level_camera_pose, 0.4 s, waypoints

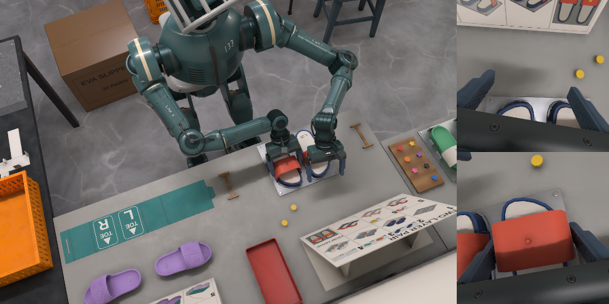R 162 1318 561, 20 85 -50, -94 2 -35, 98. L 288 1249 503, 11 85 -52, -98 0 -20, 105. Base. Camera 1364, -4 90 43, 100 4 0
R541830390520585450406502465098 L572812376511585448402500480105 B500500500

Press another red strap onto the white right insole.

R541835390520585450406502466088
